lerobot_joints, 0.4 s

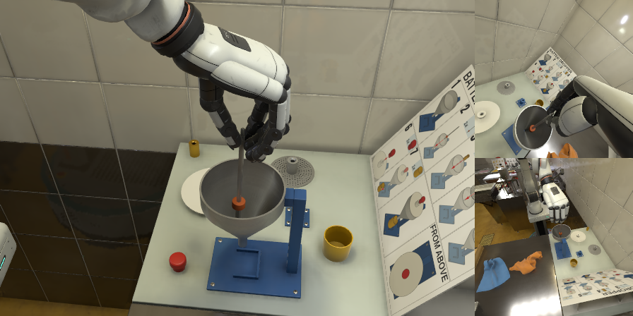R joints -10 -1 100 -10 51 -19, 627 129 1173, 0 0 -100, 97 23 0, 0, tips 22 55 176, 29 78 179, 6 74 176, -18 71 173, -39 73 155. Torso joints 517. Base. Camera 623 -411 1621, -1 74 -67, 100 0 -1
{"j1.pos": -9.8, "j2.pos": -0.6, "j3.pos": 99.8, "j4.pos": -10.3, "j5.pos": 51.1, "j6.pos": -18.8, "grip.pos": 0, "thumb_x.pos": 21.7, "thumb_y.pos": 55.0, "thumb_z.pos": 176.1, "index_x.pos": 29.4, "index_y.pos": 78.0, "index_z.pos": 178.6, "middle_x.pos": 5.8, "middle_y.pos": 74.0, "middle_z.pos": 176.3, "ring_x.pos": -17.7, "ring_y.pos": 70.6, "ring_z.pos": 172.9, "little_x.pos": -39.5, "little_y.pos": 73.5, "little_z.pos": 155.0, "t1.pos": 517.1, "forward.pos": 0.0, "left.pos": 0.0, "turn_left.pos": 0.0}

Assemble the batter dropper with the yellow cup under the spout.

{"j1.pos": -9.9, "j2.pos": -0.5, "j3.pos": 100.5, "j4.pos": -10.2, "j5.pos": 50.0, "j6.pos": -18.3, "grip.pos": 0, "thumb_x.pos": 23.7, "thumb_y.pos": 63.9, "thumb_z.pos": 173.0, "index_x.pos": 29.0, "index_y.pos": 69.5, "index_z.pos": 175.5, "middle_x.pos": 5.8, "middle_y.pos": 74.5, "middle_z.pos": 176.8, "ring_x.pos": -17.7, "ring_y.pos": 70.9, "ring_z.pos": 173.0, "little_x.pos": -39.3, "little_y.pos": 74.3, "little_z.pos": 155.0, "t1.pos": 517.2, "forward.pos": 0.0, "left.pos": -0.2, "turn_left.pos": 0.0}
